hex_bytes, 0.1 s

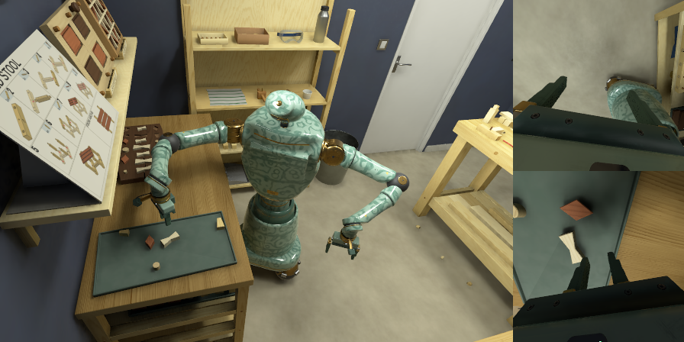R -291 929 777, 0 100 1, -64 -1 77, 34. L 487 1168 822, 0 100 0, -97 0 26, 110. Base. Camera 1869, 5 64 76, 100 -8 0

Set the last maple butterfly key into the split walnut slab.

83F7328377FC80A7EFB19800800800800800800000800800800
